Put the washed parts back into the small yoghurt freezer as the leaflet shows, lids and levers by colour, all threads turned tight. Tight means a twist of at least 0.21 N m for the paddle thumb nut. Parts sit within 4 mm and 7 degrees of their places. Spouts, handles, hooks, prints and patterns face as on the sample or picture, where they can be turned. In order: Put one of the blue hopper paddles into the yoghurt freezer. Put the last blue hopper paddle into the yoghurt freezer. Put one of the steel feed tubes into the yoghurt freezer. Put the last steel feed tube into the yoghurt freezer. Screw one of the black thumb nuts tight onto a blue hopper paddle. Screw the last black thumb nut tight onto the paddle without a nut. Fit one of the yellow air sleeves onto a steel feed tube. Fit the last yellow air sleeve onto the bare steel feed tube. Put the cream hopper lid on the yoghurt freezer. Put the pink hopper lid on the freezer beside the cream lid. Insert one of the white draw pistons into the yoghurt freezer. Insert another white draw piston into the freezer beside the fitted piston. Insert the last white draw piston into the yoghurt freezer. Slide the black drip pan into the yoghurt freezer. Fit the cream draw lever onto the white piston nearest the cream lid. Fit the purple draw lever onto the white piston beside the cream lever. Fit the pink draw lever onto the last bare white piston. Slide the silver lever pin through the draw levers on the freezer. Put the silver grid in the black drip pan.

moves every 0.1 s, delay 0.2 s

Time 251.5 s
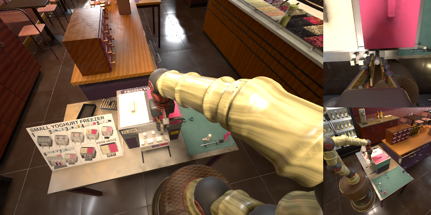C554 R498644331499600500598501521015e548531250

hold
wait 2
R501500499
R502502499
R502504499
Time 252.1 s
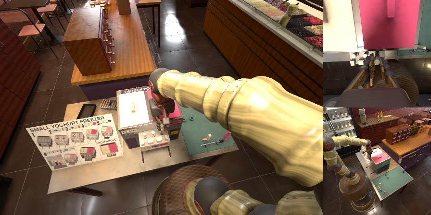C554 R499644331499600500598501521015e547531250

R501504499
R501504499
R501504499
R502505499
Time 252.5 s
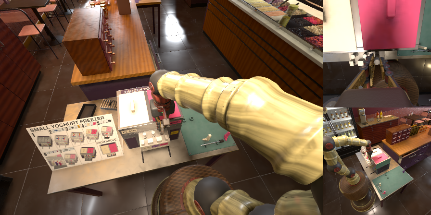C554 R499646331499600500598501521015e547531251

R501504499
R501506499
R501508499
R502509499
